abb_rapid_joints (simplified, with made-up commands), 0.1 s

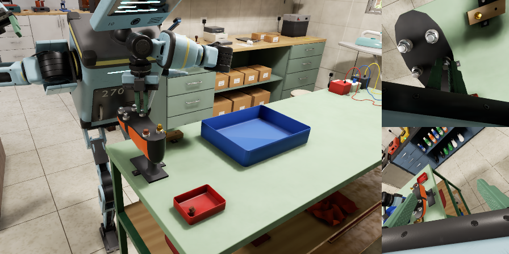R joints 150 114 -28 137 -53 99 59, 202 -403 1181, 86 8 -51, -16 -90 -40, 110. L joints 131 6 -77 100 -79 102 -113, 403 -45 975, 1 0 -100, 50 87 0, 13. Torso joints 323. Base. Camera 1220 -382 1354, -75 49 -45, 53 85 4
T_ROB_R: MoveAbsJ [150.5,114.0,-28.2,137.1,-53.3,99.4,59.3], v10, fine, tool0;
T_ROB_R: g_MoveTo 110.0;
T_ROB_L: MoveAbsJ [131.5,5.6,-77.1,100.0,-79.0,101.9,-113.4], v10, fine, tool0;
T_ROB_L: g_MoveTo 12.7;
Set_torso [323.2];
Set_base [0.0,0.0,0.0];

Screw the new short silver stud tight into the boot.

T_ROB_R: MoveAbsJ [150.2,113.7,-27.8,136.7,-53.3,99.6,59.4], v20, fine, tool0;
T_ROB_L: MoveAbsJ [133.5,5.8,-78.9,99.9,-77.5,99.9,-136.7], v80, fine, tool0;
T_ROB_L: g_MoveTo 22.7;
Set_torso [321.2];
Set_base [-0.1,-0.1,0.0];
